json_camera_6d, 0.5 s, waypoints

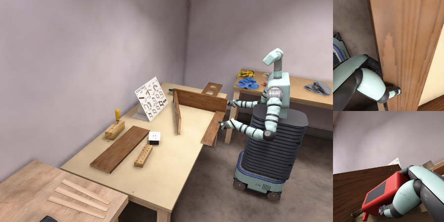R 583 -79 2392, -45 39 -80, -78 -61 15, 36, tips 4 16 103, 18 64 106, 5 66 105. L 466 111 2066, -29 -45 84, 2 -88 -47, 12, tips 15 -24 104, 18 -48 105, 7 -49 104. Base. Camera 1787, 4 -88 -47
{"right": {"position": [0.583, -0.079, 2.392], "rotation": [0.431, -0.695, -0.576, -0.781, -0.607, 0.148], "gripper": 0.036, "thumb": [0.004, 0.016, 0.103], "index": [0.018, 0.064, 0.106], "middle": [0.005, 0.066, 0.105]}, "left": {"position": [0.466, 0.111, 2.066], "rotation": [-0.956, 0.124, -0.266, 0.015, -0.884, -0.467], "gripper": 0.012, "thumb": [0.015, -0.024, 0.104], "index": [0.018, -0.048, 0.105], "middle": [0.007, -0.049, 0.104]}, "base": [0.000, 0.000, 0.000]}

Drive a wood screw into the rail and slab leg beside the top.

{"right": {"position": [0.577, -0.074, 2.383], "rotation": [0.426, -0.706, -0.566, -0.787, -0.598, 0.154], "gripper": 0.022, "thumb": [0.015, 0.042, 0.097], "index": [0.017, 0.061, 0.106], "middle": [0.004, 0.053, 0.103]}, "left": {"position": [0.468, 0.112, 2.072], "rotation": [-0.958, 0.128, -0.257, 0.006, -0.885, -0.465], "gripper": 0.000, "thumb": [0.020, -0.067, 0.078], "index": [0.016, -0.022, 0.089], "middle": [0.004, -0.036, 0.097]}, "base": [0.000, 0.000, 0.000]}
